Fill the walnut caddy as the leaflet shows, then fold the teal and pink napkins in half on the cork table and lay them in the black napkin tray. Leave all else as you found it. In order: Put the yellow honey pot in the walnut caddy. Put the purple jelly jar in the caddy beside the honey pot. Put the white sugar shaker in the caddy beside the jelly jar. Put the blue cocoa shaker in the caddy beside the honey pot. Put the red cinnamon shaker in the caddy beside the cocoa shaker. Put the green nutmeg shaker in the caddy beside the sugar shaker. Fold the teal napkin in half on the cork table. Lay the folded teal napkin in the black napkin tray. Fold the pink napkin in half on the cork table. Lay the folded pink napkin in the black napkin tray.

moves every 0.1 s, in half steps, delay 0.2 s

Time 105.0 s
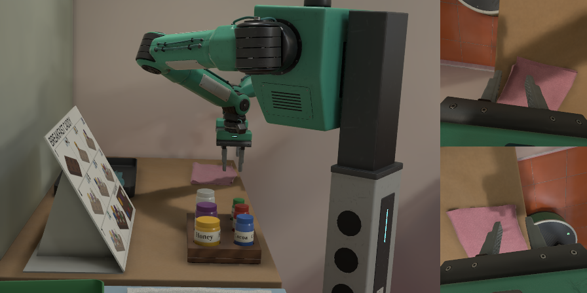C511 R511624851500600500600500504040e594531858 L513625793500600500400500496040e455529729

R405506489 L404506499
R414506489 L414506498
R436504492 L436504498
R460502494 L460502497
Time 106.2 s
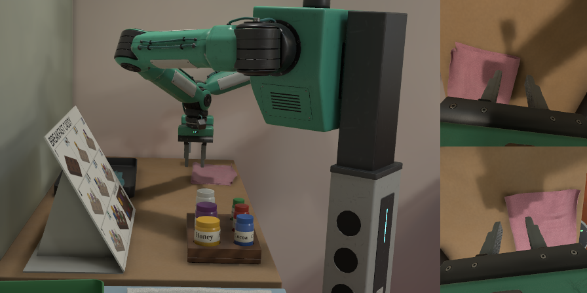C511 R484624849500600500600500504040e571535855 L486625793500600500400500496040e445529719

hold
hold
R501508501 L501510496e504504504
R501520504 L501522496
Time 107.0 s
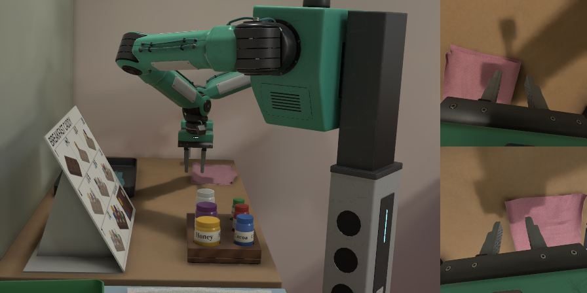C511 R484631850500600500600500504040e570538854 L486632793500600500400500496040e447532720

R501520499e487506496 L500522497
R501516499e487506496 L501518499
hold
L500502497
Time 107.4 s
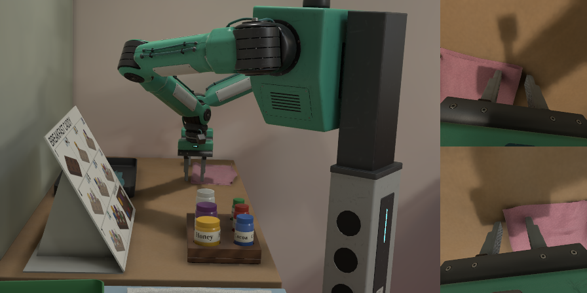C511 R484636851500600500600500504040e569540854 L486637793500600500400500496040e447536720

R500502497
R500500497500500500460 L500502497501500501460
hold
hold
hold
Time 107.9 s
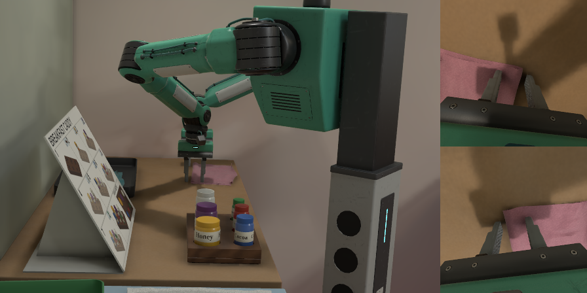C511 R484636851500600500600500504023e568540853 L487637793501600500400501496027e448536720

hold
hold
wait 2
R504490499 L503490497
R510474499 L509476497e503482509
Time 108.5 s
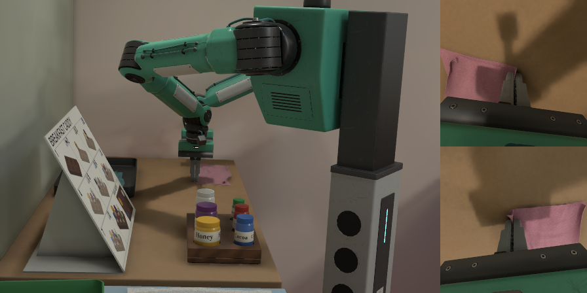C511 R484636851500600500600500504002e568540853 L486637793500600501400500496002e448536720

R518450499 L518450499
R525430497 L528430497
R530420496 L531420497
R530418499e537460512 L530420496
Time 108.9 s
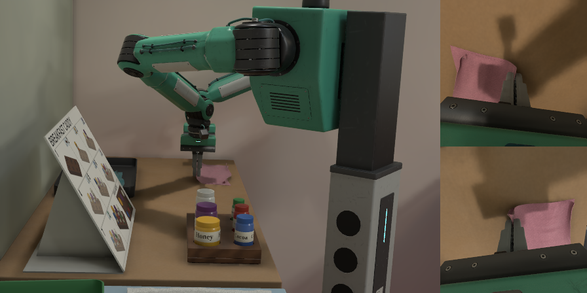C511 R487630851500600500600500504002e572538855 L489630793500600501400500496002e447532721

R530416499e538458510 L530418499e504454504
R530412499e538462507 L531412500e508446509
R531410500e534464506 L533410499
R530416499 L531416497
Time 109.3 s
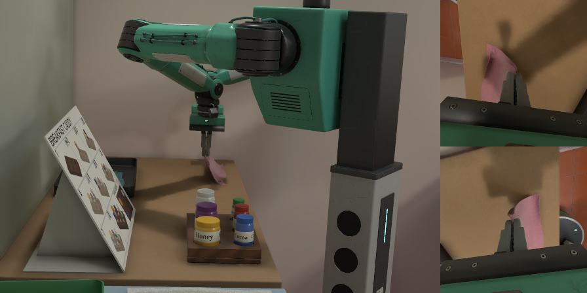C511 R494610851500600500600500504002e583527858 L496611793500600501400500496002e447519722

R523436497 L523436497
R514458497 L514456497
R506470497 L506470497
R499468496 L499468496
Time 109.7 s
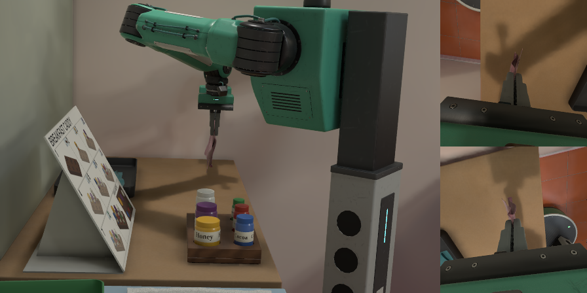C511 R499596851500600500600500504002e590522859 L501597793500600500400500496002e448511722

R487450493 L489452491
R477432488 L479434487e489466480
R472424483 L470426484e485456470
R469428483 L470428481
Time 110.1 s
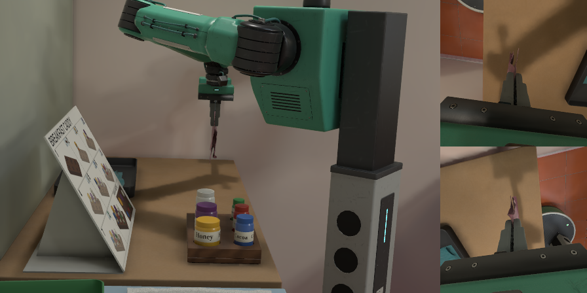C511 R497586851500600500600500504002e589518859 L499587792500600501400500496002e446506719

R475446486e475476497 L478444486
R485464490 L485464490
R494482494 L494484494
hold
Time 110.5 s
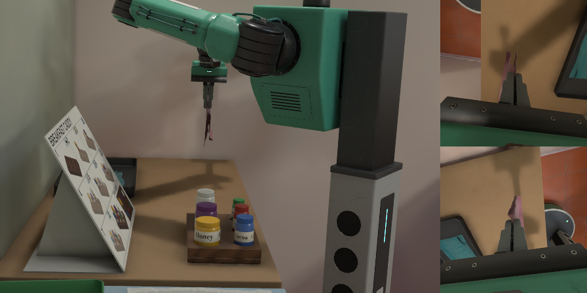C511 R491574848500600500600500504002e584513858 L494575790500600501400500496002e444498713

hold
hold
hold
hold
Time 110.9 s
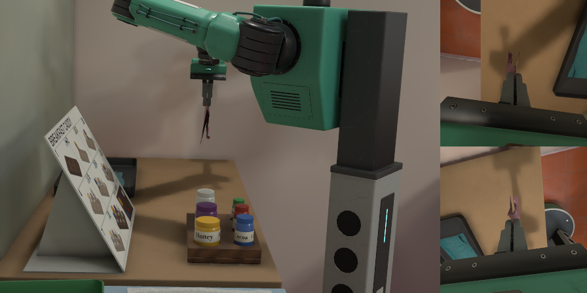C511 R491574848500600500600500504002e584513858 L494575790500600500400500496002e444498713

hold
B502501506
B506504520
B510507538
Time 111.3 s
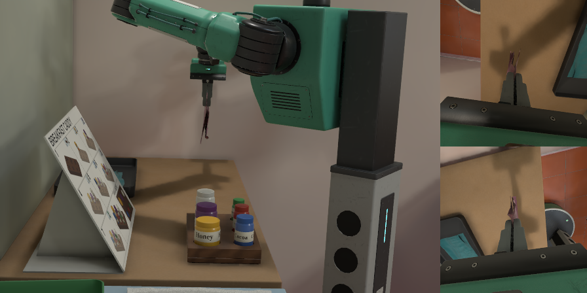C511 R490574848500600500600500504002e583513858 L493575789500600500400500496002e443498712

B514510553
B517512563
B519513566
B518513563
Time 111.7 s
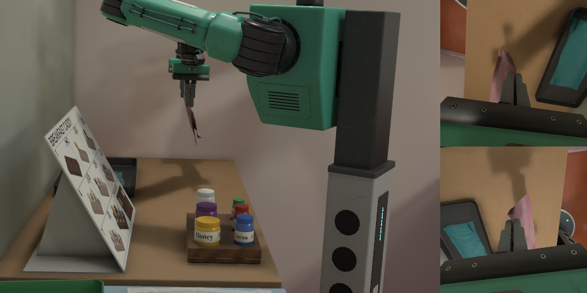C511 R462574834500600500598500519002e552513858 L473575777500600500402500482002e436498693

B515511555
B511508542
B506504525
hold
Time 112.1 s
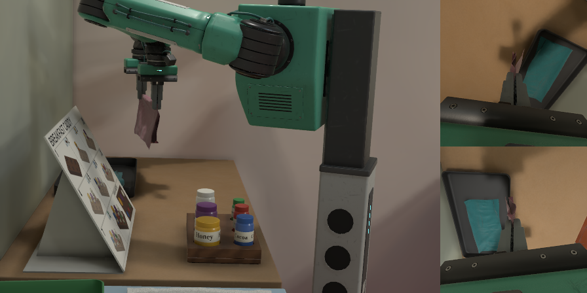C511 R433574813500600500594500534002e519513852 L454575759500600501406500466002e430498671

hold
hold
hold
hold
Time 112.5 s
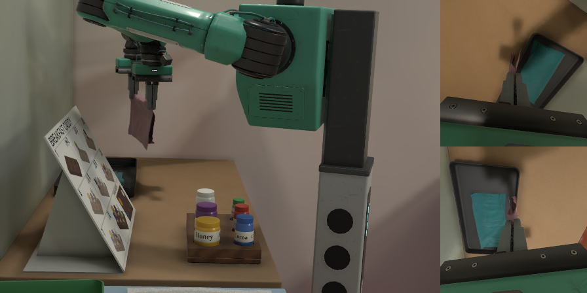C511 R432574812500600500593500536002e517513851 L453575758500600500406500465002e430498669

hold
hold
hold
hold
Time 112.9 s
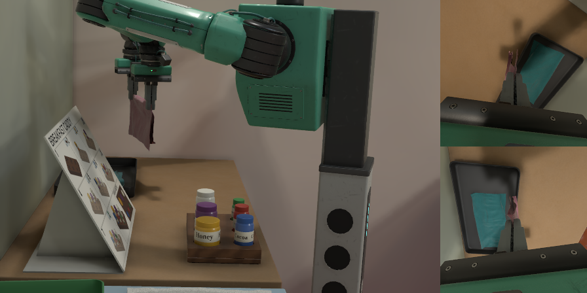C511 R432574812500600500593500536002e516513851 L452575757500600500407500465002e430498669

hold
hold
hold
hold
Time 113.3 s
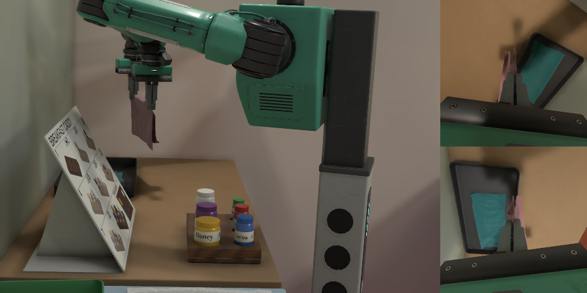C511 R432574812500600500593500536002e516513851 L453575757500600500406500465002e430498669

hold
hold
hold
hold
